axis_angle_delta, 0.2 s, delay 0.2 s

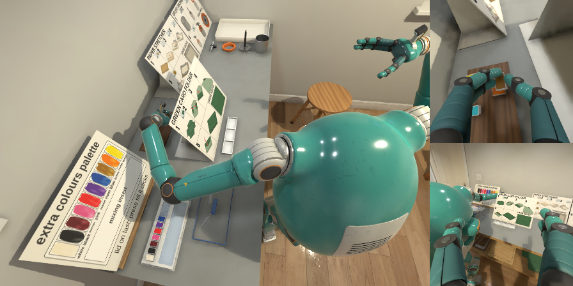R 293 -198 388, 3 99 -11, 99 -1 12, 126, tips 0 -75 146, 12 74 147, -12 74 147. L 512 565 64, 73 -23 -64, -49 -84 -25, 8, tips 0 13 145, 12 -7 144, -12 -17 147. Base. Camera -211 409 847, 54 -5 -84, -19 -98 -7

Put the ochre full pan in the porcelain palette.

right position: 0.0 0.0 0.0
left position: -8.7 2.3 2.9; rotation: 0.06 -0.03 -1.00 6.4; gripper: 0.0; thumb: 0.0 -0.6 -0.2; index: 0.0 0.0 0.0; middle: 0.0 0.8 -0.3
base: 0.0 0.0 0.0
